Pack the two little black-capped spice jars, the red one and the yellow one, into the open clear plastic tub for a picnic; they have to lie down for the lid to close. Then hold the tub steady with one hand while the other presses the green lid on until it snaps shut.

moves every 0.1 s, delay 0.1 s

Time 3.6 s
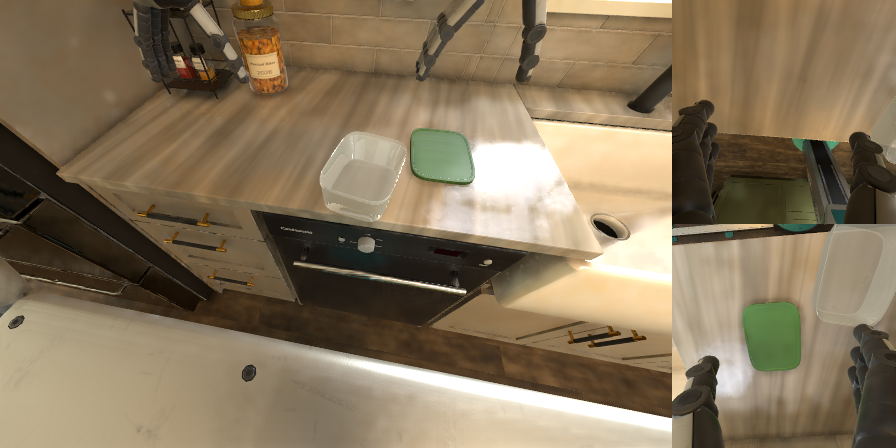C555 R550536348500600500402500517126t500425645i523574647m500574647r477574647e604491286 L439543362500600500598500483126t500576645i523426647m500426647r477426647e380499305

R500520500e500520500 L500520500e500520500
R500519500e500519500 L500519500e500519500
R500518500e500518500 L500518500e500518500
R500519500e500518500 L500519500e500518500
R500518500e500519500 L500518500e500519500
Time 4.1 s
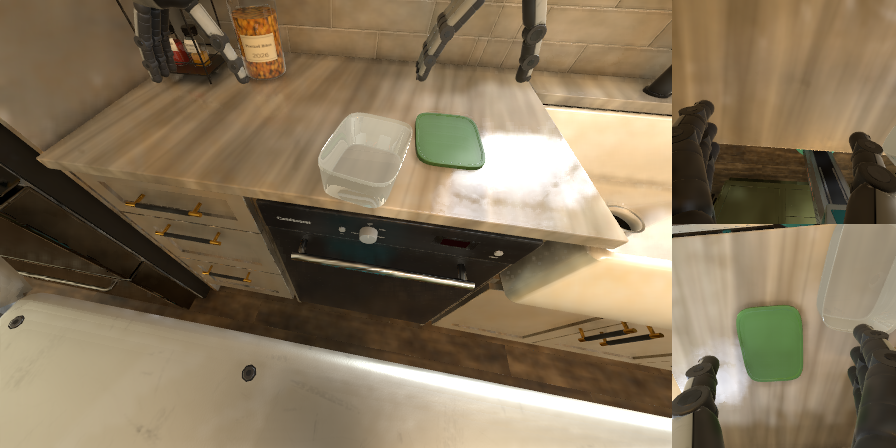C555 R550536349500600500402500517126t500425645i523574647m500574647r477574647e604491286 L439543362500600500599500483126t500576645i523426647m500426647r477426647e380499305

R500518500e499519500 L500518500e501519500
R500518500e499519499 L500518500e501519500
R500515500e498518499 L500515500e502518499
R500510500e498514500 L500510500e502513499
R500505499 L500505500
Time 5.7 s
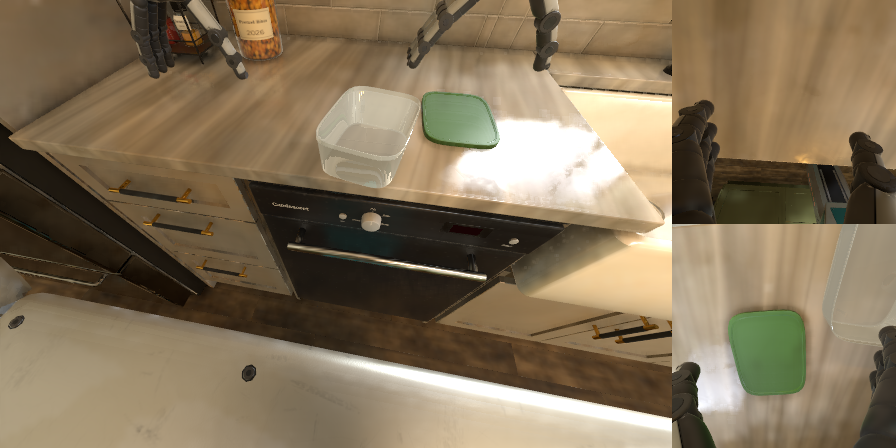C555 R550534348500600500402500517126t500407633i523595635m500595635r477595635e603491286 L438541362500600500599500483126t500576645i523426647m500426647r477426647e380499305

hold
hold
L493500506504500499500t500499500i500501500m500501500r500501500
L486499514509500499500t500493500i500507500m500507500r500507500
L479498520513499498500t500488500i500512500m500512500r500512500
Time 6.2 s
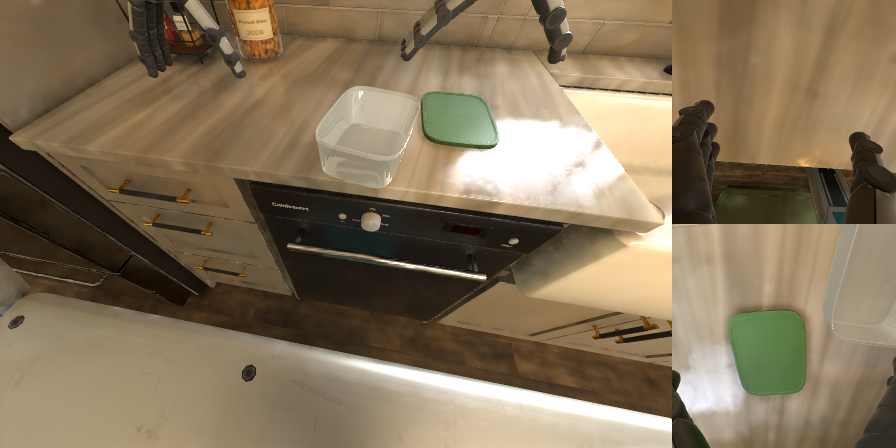C555 R550534348500600500402500517126t500398625i523602628m500602628r477602628e603491286 L436541364501600504598500483126t500575645i523427647m500427647r477427647e379500304

L474498525516499498500i500508500m500508500r500508500
L472499527518499498500t500493502i500503501m500503501r500503501
L471499527519499498500t500503500i500501500m500501500r500501500e477520489
L471498527518499498500t500500499i500503500m500503500r500503500
L472498527518498497500t500499499i500503499m500503499r500503499
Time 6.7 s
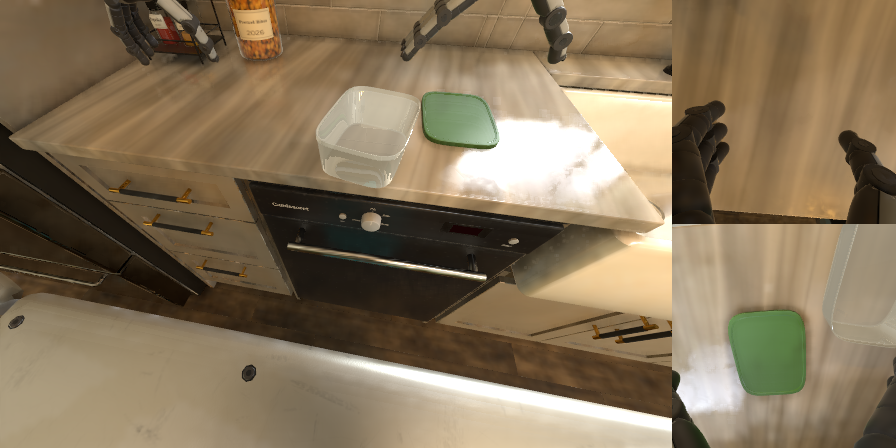C555 R550534349500600500402500517126t500398625i523602628m500602628r477602628e603491286 L422540379504594535599501485112t500566646i523436647m500436647r477436647e369507299

L472499528518499497500t500496499
L472499528519499498500t500490502i500504501m500504501r500504501
L472499527519499498500t500479502i500510502m500510502r500510502
L472499527518499498500t500499500i500501500m500501500r500501500
L472500528518498498500t500505498i500497499m500497499r500497499
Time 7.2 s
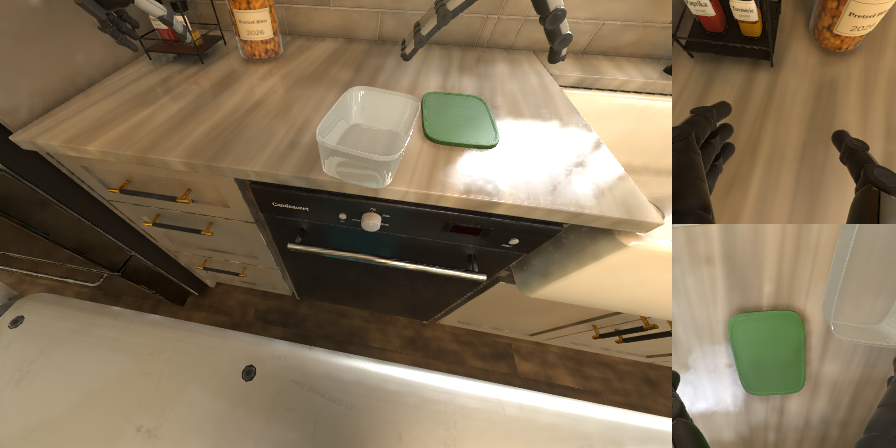C555 R550534348500600500402500517126t500398625i523602628m500602628r477602628e603491286 L408539393507579561599501487098t500558647i523442648m500442648r477442648e359518293

L472500528518498497500t500510498
L472500528518499497500
L472499528519499498500
L473500527519499498500e493514493
L474500526517499498500
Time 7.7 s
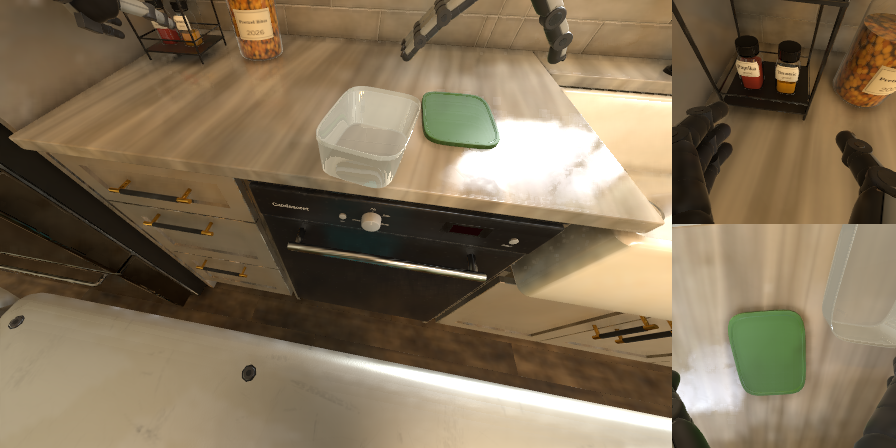C555 R550534348500600500402500517126t500398625i523602628m500602628r477602628e603491286 L391538411508551586599501490105t500562645i523439647m500439647r477439647e353528288

L479499521514499498500
L486501515510499498500
L493501507
L498500502502500500500
hold
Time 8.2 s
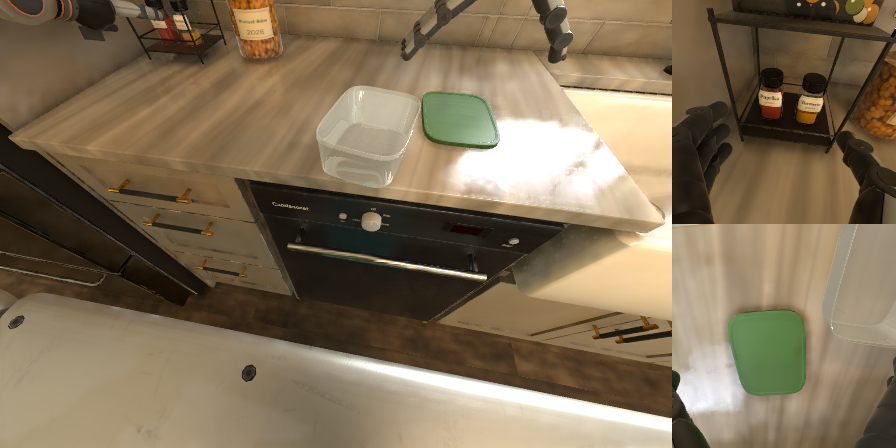C555 R550534348500600500402500517126t500398625i523602628m500602628r477602628e603491286 L383537419509535593600500491105t500562645i523439647m500439647r477439647e352532287

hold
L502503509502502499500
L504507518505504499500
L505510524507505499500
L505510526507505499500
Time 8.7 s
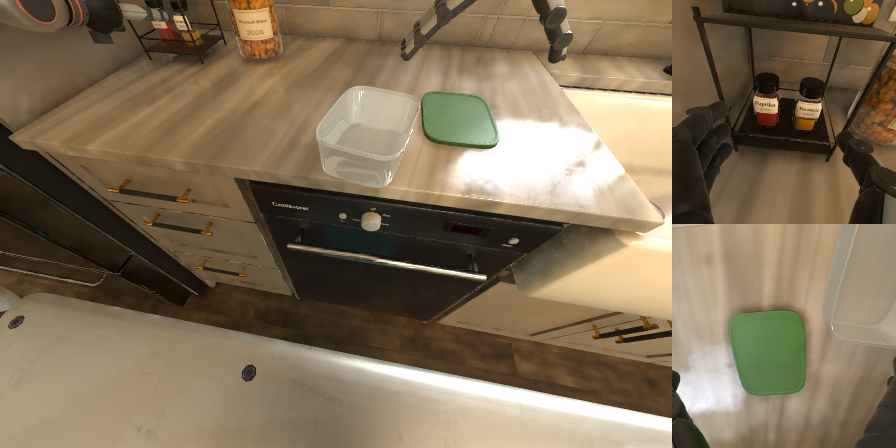C555 R550534349500600500402500517126t500398625i523602628m500602628r477602628e603491286 L384539424513530595599500487105t500562645i523439647m500439647r477439647e353533290

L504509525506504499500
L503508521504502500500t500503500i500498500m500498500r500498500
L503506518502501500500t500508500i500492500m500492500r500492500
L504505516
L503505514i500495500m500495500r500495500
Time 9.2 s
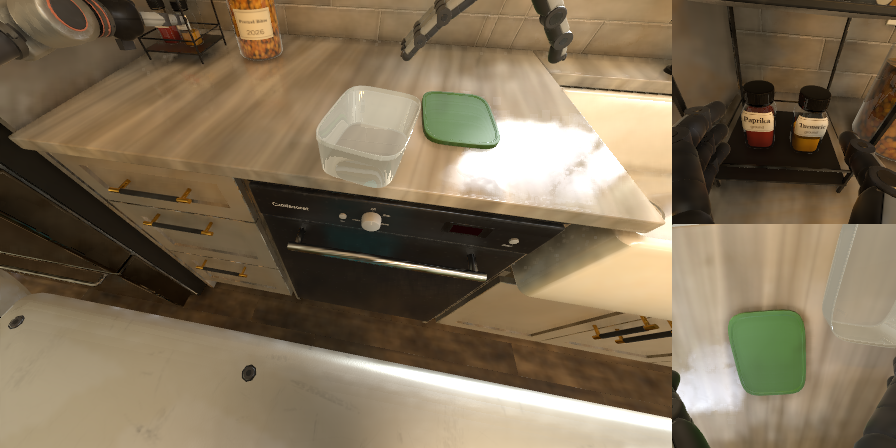C555 R550534348500600500402500517126t500398625i523602628m500602628r477602628e603491286 L387543436518523596598500481114t500566645i523435647m500435647r477435647e357537299

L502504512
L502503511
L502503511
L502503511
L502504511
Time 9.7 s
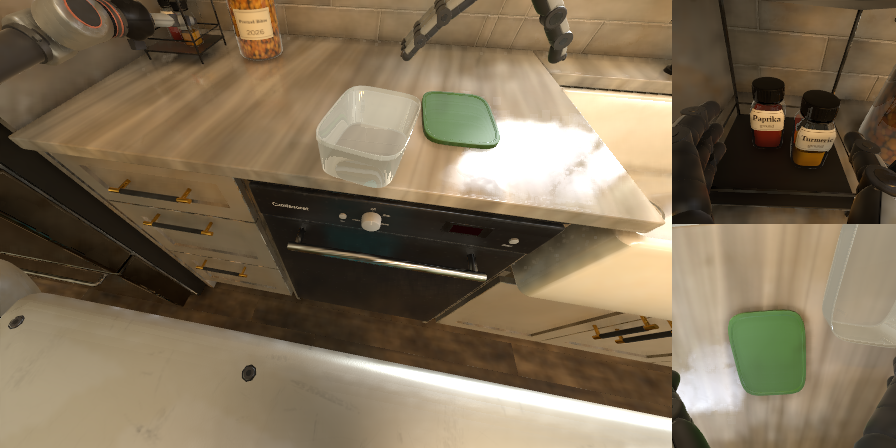C555 R550534348500600500402500517126t500398625i523602628m500602628r477602628e603491286 L388545442518523596598500481120t500570645i523432647m500432647r477432647e362539305

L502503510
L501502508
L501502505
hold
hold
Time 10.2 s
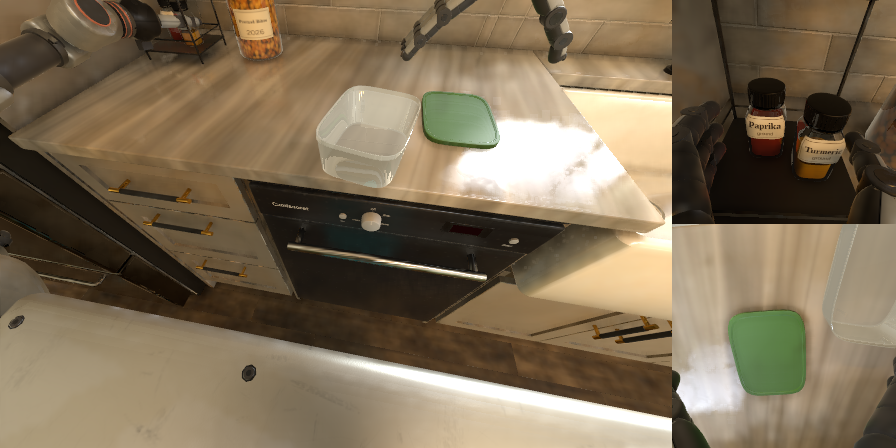C555 R550534348500600500402500517126t500398625i523602628m500602628r477602628e603491286 L389546447518523596598500481121t500570645i523432647m500432647r477432647e365541309

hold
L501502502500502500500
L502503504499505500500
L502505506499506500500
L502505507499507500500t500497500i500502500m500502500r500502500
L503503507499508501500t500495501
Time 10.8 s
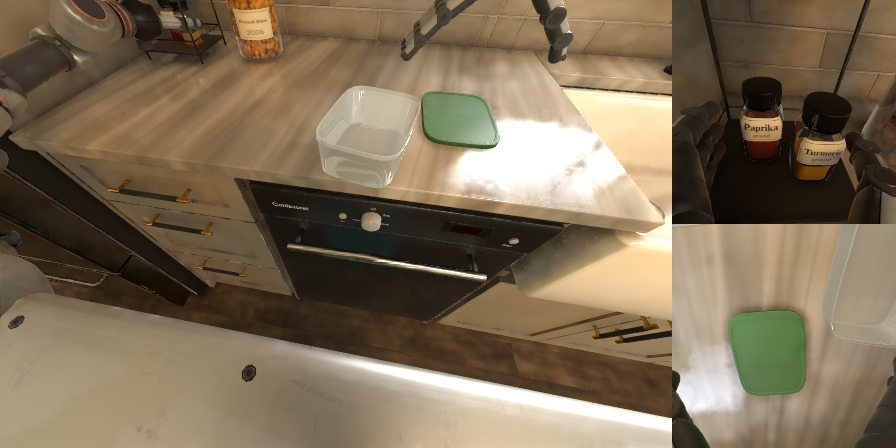C555 R550534348500600500402500517126t500398625i523602628m500602628r477602628e603491286 L390547449524524594597500476121t500570645i523432647m500432647r477432647e367545312

L503502507500508501500t500497500i500502500
L503502506500506500500
L502502504500505500500t500494502i500503501m500503501r500503501
L502500502t500500499i500502500m500502500r500501500
Lt500498500m500501500
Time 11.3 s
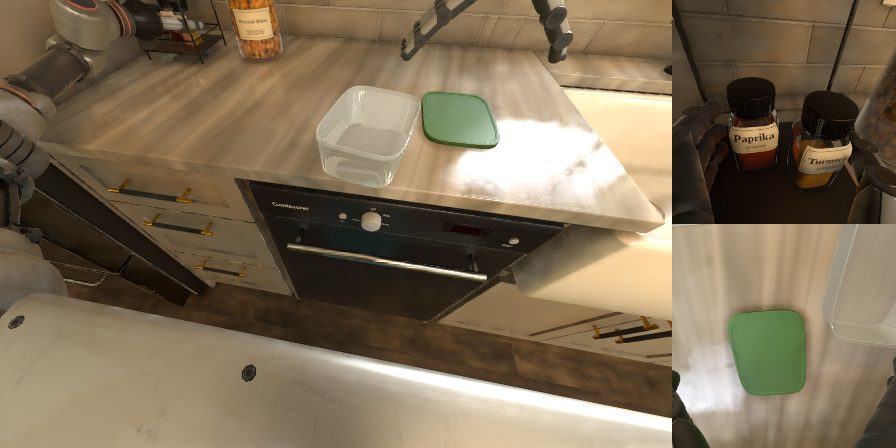C555 R550534348500600500402500517126t500398625i523602628m500602628r477602628e603491286 L391549452535525590593500464115t500567645i523434647m500434647r477434647e372550317

Lt500492501i500505501m500504501r500504501
Lt500498499i500503499m500503499r500503499
Lt500493499i500508499m500508499r500508499
Lt500493499i500510499m500509499r500509499
Lt500492500i500512500m500511500r500511500
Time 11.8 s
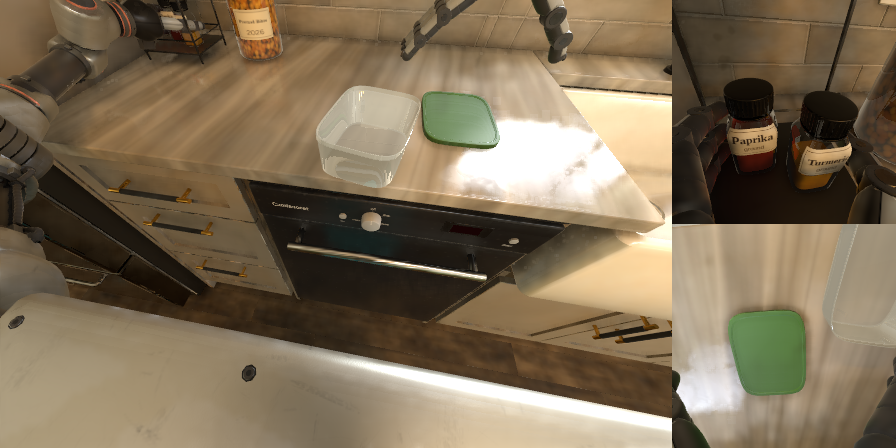C555 R550534348500600500402500517126t500398625i523602628m500602628r477602628e603491286 L391549452536525590593500463103t500561646i523440647m500440647r477440647e373550318

Lt500493500i500513500m500512500r500512500
Lt500494500i500512500m500512500r500512500
Lt500498500i500501500m500501500r500505500
Lt500500501i500500501m500501500r500499500
Lt500492501i500502500m500503500r500502500
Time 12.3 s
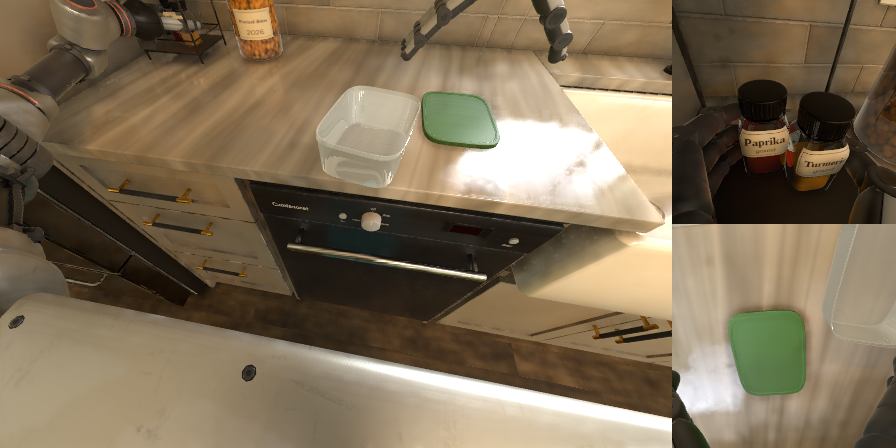C555 R550534348500600500402500517126t500398625i523602628m500602628r477602628e603491286 L392549452536525590593501463086t500555645i523453646m500451646r477453647e373550318

Lt500484501i500508500m500508500r500506500
Lt500483500r500508500
Lt500481500i500513500m500513500r500513500
Li500514499m500514499
Lt500484500r500514500
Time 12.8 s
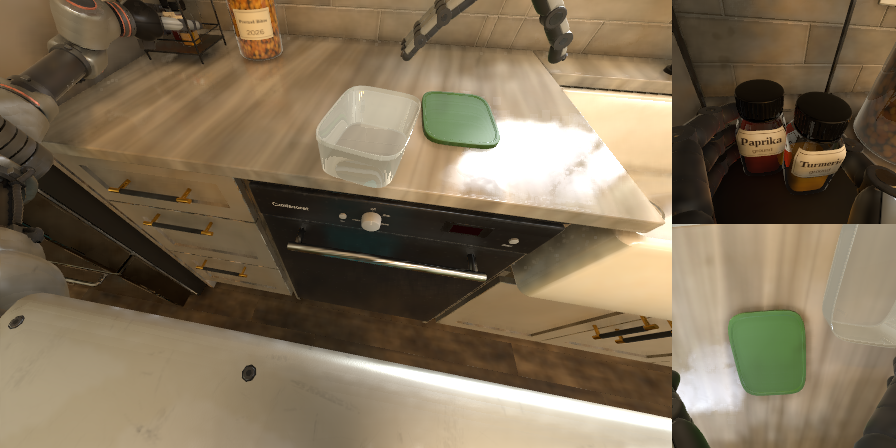C555 R550534348500600500402500517126t500398625i523602628m500602628r477602628e603491286 L392549452536525590593501463084t500552645i523452647m500450647r477451647e373550318

hold
Lm500514500
Lr500512500
Lm500513500r500512499
hold
hold
hold
hold
hold
hold
hold
hold
Li500513499
hold
hold
hold
hold
hold
hold
hold
hold
hold
hold
hold
hold
hold
hold
hold
hold
hold
hold
hold
hold
hold
hold
hold
hold
Lt500483500
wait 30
R501500501500495500500t500503502i500497502m500497502r500497502 L498499497499496499500
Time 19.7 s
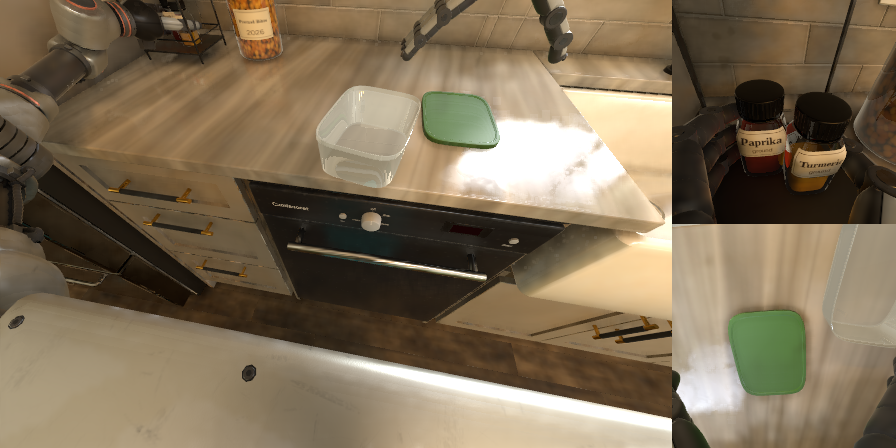C555 R550534348500600500402500517126t500398625i523602628m500602628r477602628e603491286 L391549452536525590593501463083t500552645i523453647m500451647r477452647e373550318

R501500503500490500500t500508508i500491506m500491506r500491506 L496497493499491499500
R502500503500486500500t500512510i500487508m500487508r500487508 L495495489500488500500
R502500503500484500500t500506505i500499500m500499500r500499500 L495492488500488500500
R503501504500483500500t500507505i500496502m500496502r500496502 L497486491500492500500e492472488
R503501504500483500500t500502502i500499500m500499500r500499500 L499481494e497479494
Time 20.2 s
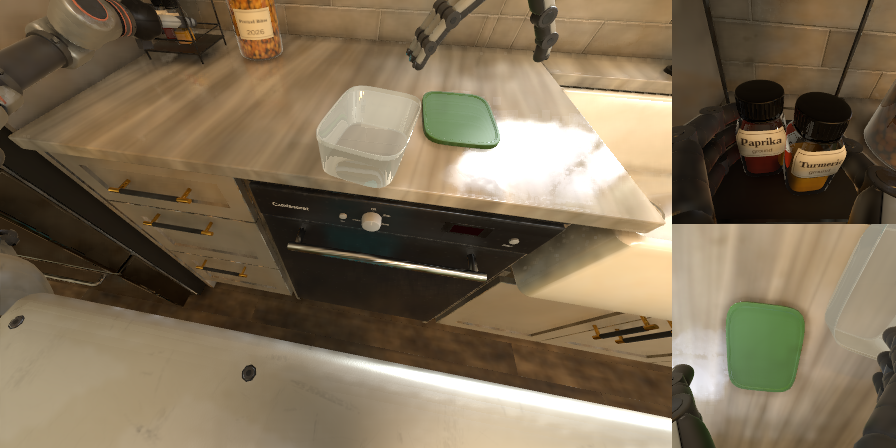C555 R551534350500600500400500494126t500406633i523594634m500594634r477594634e604493287 L389546448520525595598500480083t500552645i523453647m500451647r477452647e366543311

R503501504500484500500t500504503i500495503m500495503r500495503 L498481492499499500500e496484492
R502500504500484500500i500495503m500495503r500495503 L497484486499499500500e492488488
R502500504500483500500t500509505i500495503m500495503r500495503 L496488478e486491480
R502500504500483500500t500501501i500498501m500498501r500498501 L496493472
R502500504500483500500t500504502i500498501m500498501r500498501 L494495469498499500500
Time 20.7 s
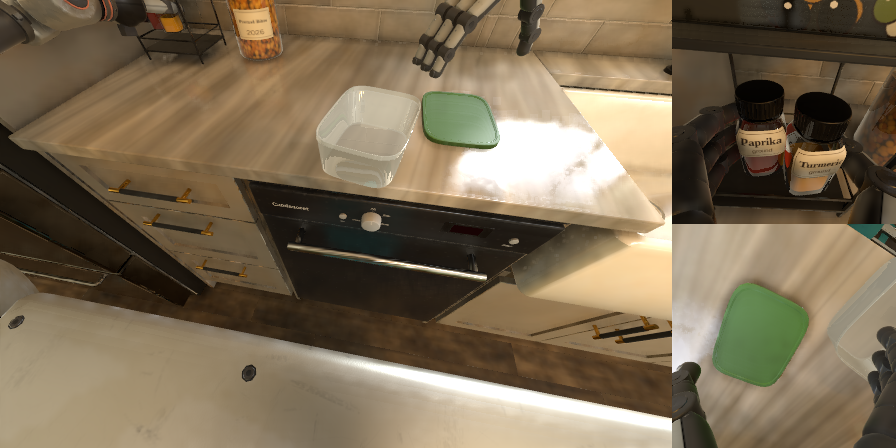C555 R552535352500600500407500463126t500412637i523588637m500588637r477588637e604495290 L387539440517525595598500482083t500552645i523453647m500451647r477452647e362534305

R502500504501484500500t500511506i500494503m500494503r500494503 L495496467496498500500
R503501504501484500500t500499500i500501500m500501500r500501500 L496496465494498501500
R503501504500483500500t500505503i500499501m500499501r500499501 L499496464491497501500
R503501504500483500500t500493496i500503499m500503499r500503499 L509495467488495500500
R503500504500484500500t500495497 L520495471486494500500
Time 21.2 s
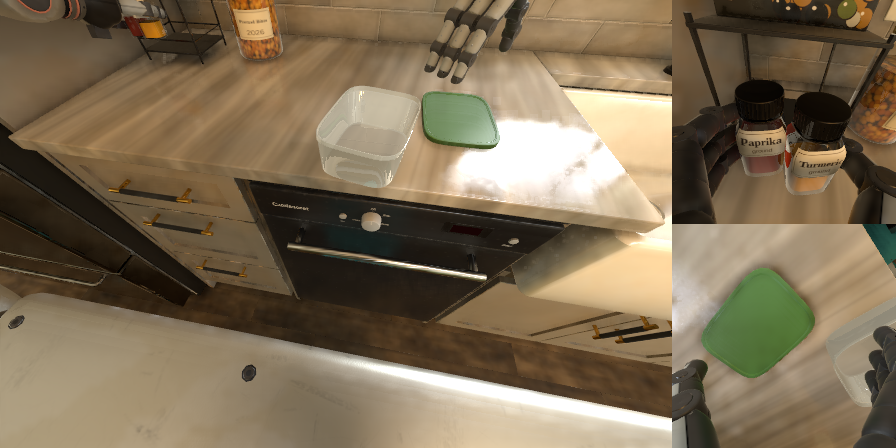C555 R554535355500600500424500435126t500416639i523587638m500587638r477587638e604497291 L386537421512535593599499487083t500552645i523453647m500451647r477452647e353532290

R503500504500484500500 L529494475485494500500
R503501504500483499500 L533493478485494499500e512474509
R503501504500483499500 L534493480485494499500
R502500504500484500500 L534493479485494499500
R502500504500484500500 L534494479484493499500
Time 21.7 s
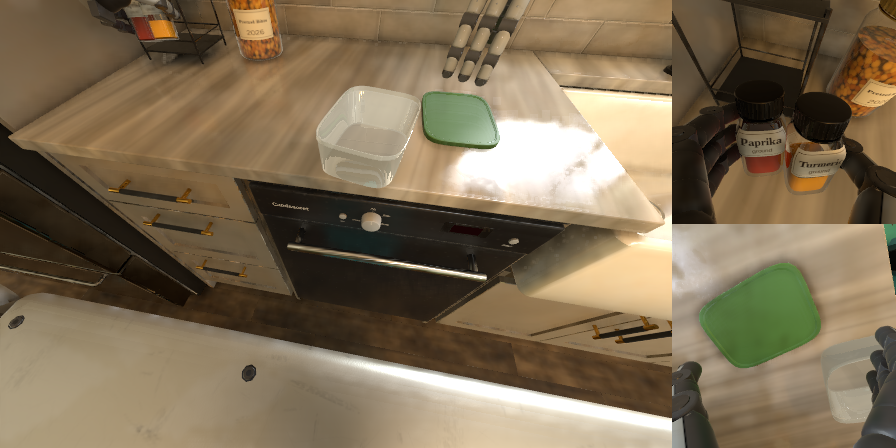C555 R555535357500600500448500414126t500411636i523588638m500588638r477588638e603499293 L401535408503558581600495500083t500552645i523453647m500451647r477452647e357522291

R502501504500483500500 L534494480484493499500
R502501504500483500500 L535494480485494499500
R503501504501483500500 L535495480485494499500e525473513
R502500504501484500500 L535495480485494498500e527473513
R503500504500484500500 L535495479485494498500
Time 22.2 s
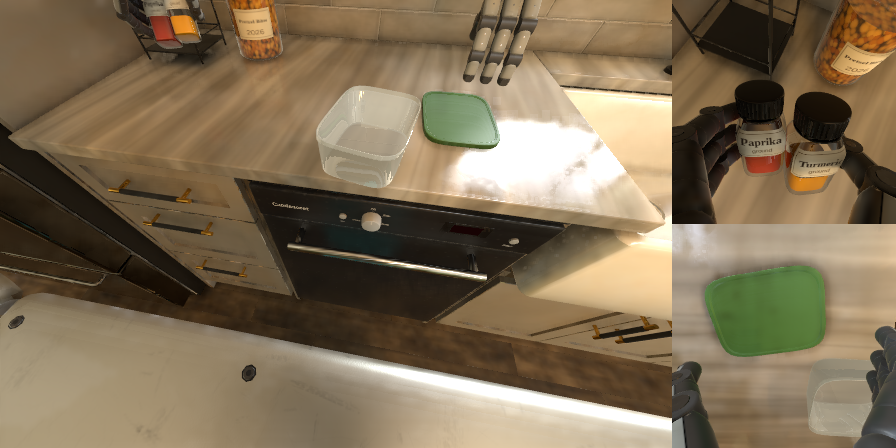C555 R556536359500600500476500403126t500411636i523588638m500588638r477588638e603501295 L417533398495576565599495513083t500552645i523453647m500451647r477452647e368508298

R502500504500483500500 L535495479485493498500
R502501505500483500500 L535496479486492498500
R503501504500484500500 L536497478486492498500
R503501504500484500500 L536498478487492497500
R503500504500483500500 L536498478488491497500
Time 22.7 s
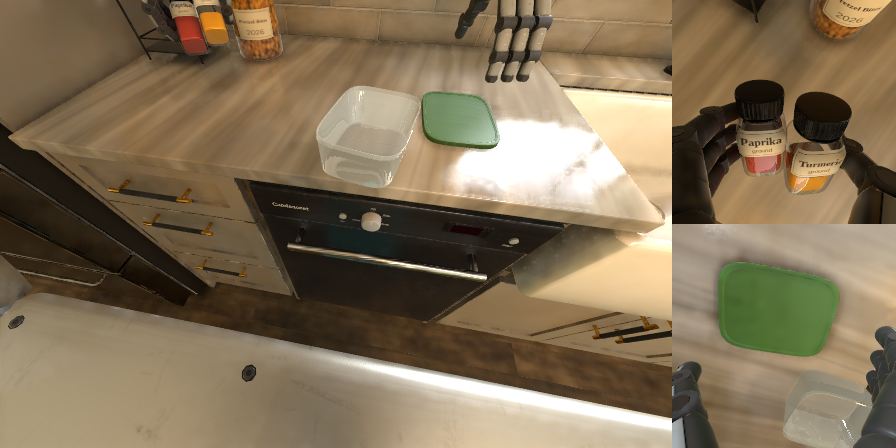C555 R558536362500600500510500401126t500411636i523588638m500588638r477588638e602503296 L437531384491592539595497530083t500552645i523453647m500451647r477452647e383497305

R502500504500483500500 L536499478488490497500e529487510
R502500504500484500500 L537500478488490497500
R503501504501484500500 L537500478489489496500
R502501504501483500500e499499500 L536501478489488496500
R502500504500483500500 L535502477490488496500
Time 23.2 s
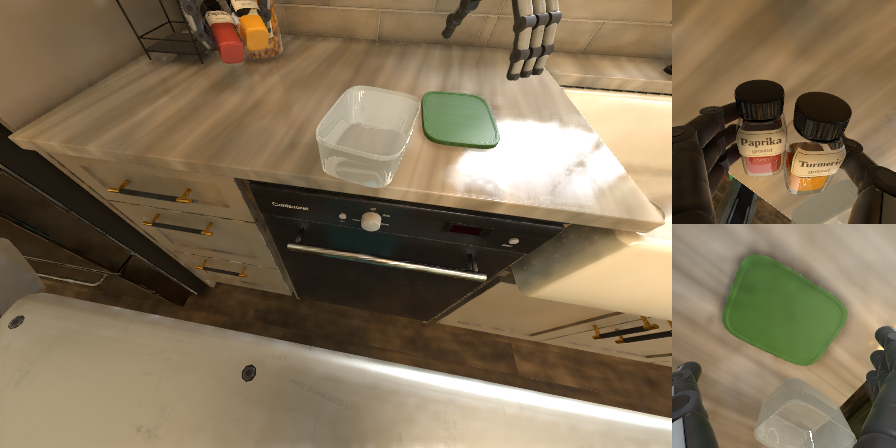C555 R559536364500600500538500408126t500411636i523588638m500588638r477588638e601504298 L455531373491598519588499547083t500552645i523453647m500451647r477452647e397492311

R502500504500484500500 L535502477491488496500
R502501504500484500500 L535502478491488496500
R503501504500483500500 L536502478491488496500e521496506
R503500504500483500500 L536502478492488496500e520496504
R502500504501484500500 L535502477492487496500e519498505
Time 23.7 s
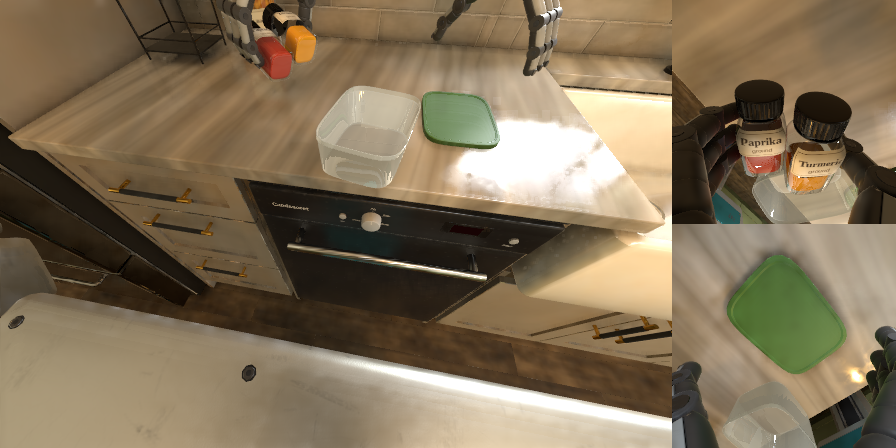C555 R560537367500600499568500427126t500411636i523588638m500588638r477588638e600505299 L477533359496600498573504568083t500552645i523453647m500451647r477452647e409490315

R502500504501484500500 L534503477491487496500e518500506
R502500504500483500500 L535503478491487496500
R502501504500483500500 L535503478492488496500
R503501504500484500500 L535503477492488496500
R503500504500484500500 L534503477491487496500
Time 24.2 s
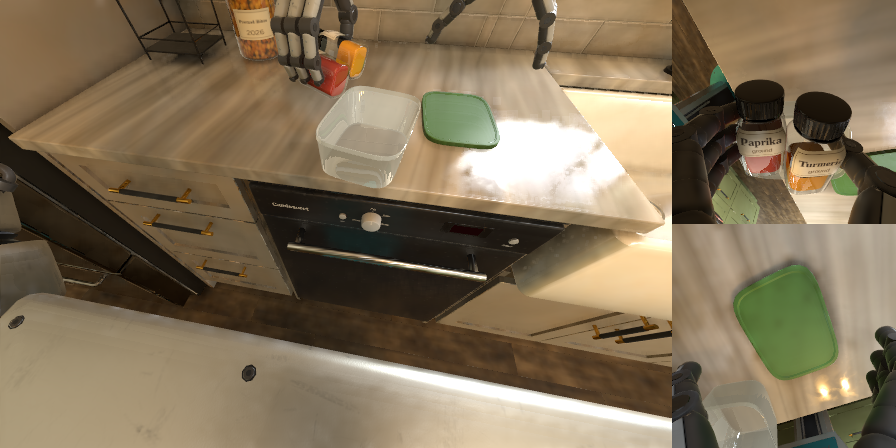C555 R561537369500600500588500452126t500411636i523588638m500588638r477588638e599506300 L496534346504598483555512583083t500552645i523453647m500451647r477452647e419490318

R502500504500483500500 L532502479492488496500
R502501504500484500500 L529502482493490496500i500512499e511500501
R502501503500487500500 L522502486495492497500
R501500502501490500500 L514500491497495498500
R500499502501495500500 L506499496498497498500
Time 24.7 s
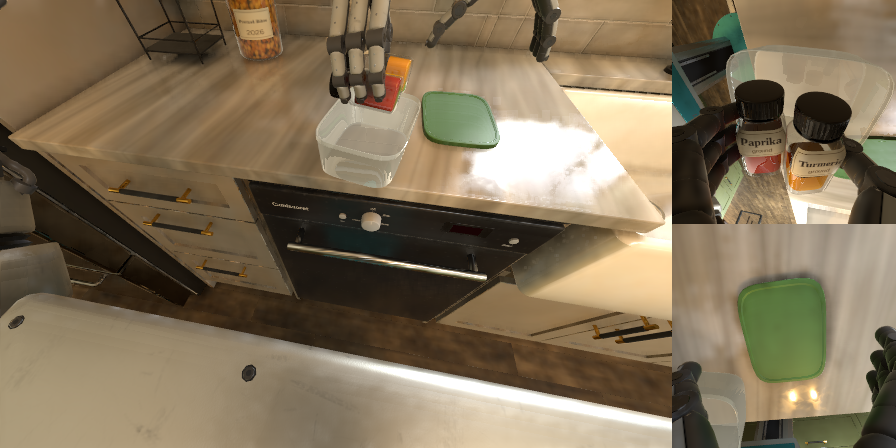C555 R563537371500600500598500479126t500411636i523588638m500588638r477588638e597507301 L511536336514595473539520590083t500552645i523453647m500451647r477452647e426490319

hold
hold
R500500499500500500500
hold
hold
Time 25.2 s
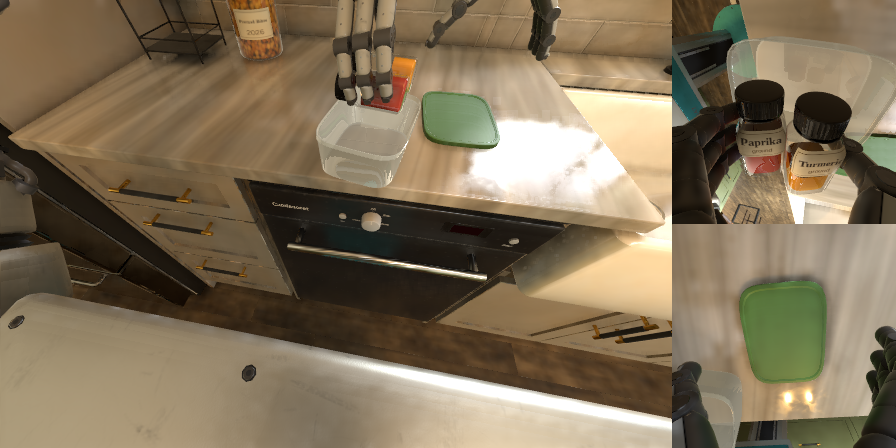C555 R563537371500600500598500482126t500411636i523588638m500588638r477588638e597507301 L512536335515595472538521590083t500552645i523453647m500451647r477452647e426490320

hold
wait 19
L500509500
L500520500
L500529501
L500533501
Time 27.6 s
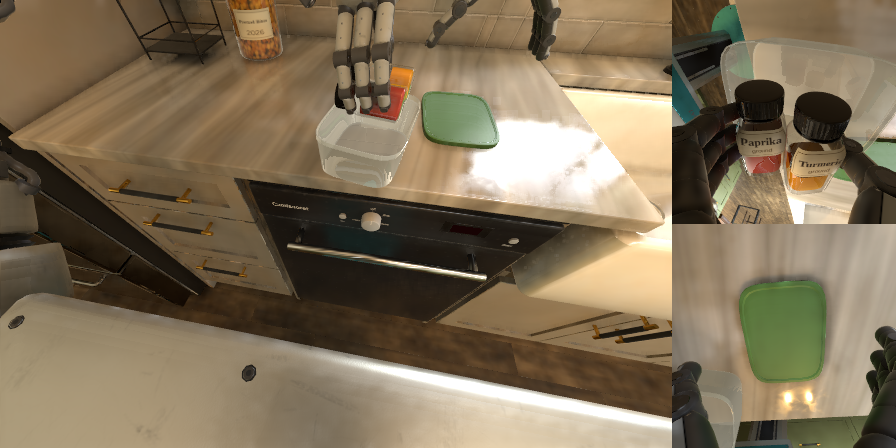C555 R563537371500600500598500482126t500411636i523588638m500588638r477588638e597507301 L512539335515595472538521590083t500552645i523453647m500451647r477452647e426492321

L500532501
L500528500
L500521500e499504503
R500500500 L500514500e500501501
L500509499e499502501
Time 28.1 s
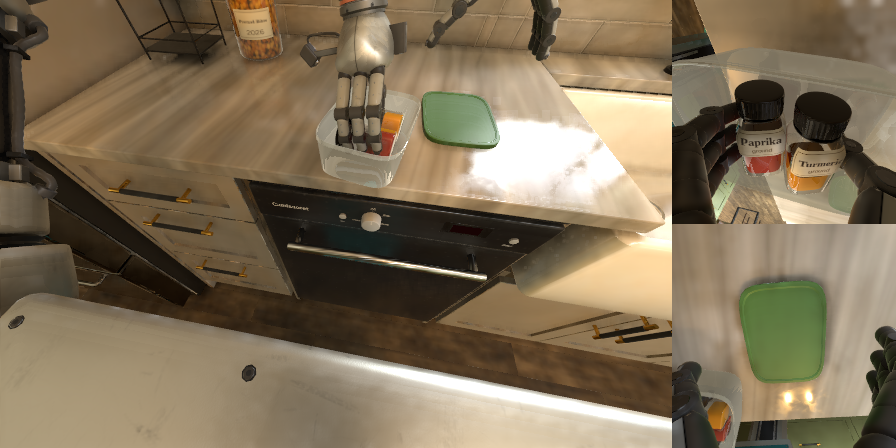C555 R563537371500600500598500482126t500411636i523588638m500588638r477588638e597507301 L512556336515595471538521590083t500552645i523453647m500451647r477452647e424497325

L500507500t500487501i500509499m500510500r500509500
Lt500496501i500503500m500503500r500503500
Lt500501500i500499500m500499500r500499500
Lt500502500i500499500m500499500r500499500
Lt500503500i500499500m500499500r500499500
